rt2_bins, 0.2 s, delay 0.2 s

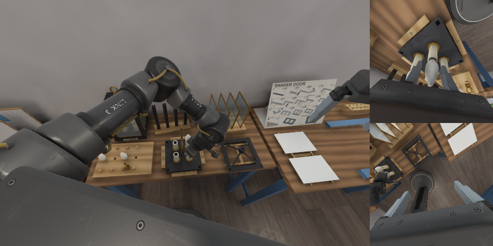R 427 -311 505, 0 0 -100, 0 -100 0, 110. L 443 69 131, 16 29 -94, -87 49 1, 45. Base. Head 14 52. Camera 123 16 772, 60 15 -79, 25 -97 0

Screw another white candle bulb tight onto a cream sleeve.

0 128 128 128 128 128 128 0 129 128 128 128 128 214 150 128 128 128 128 128
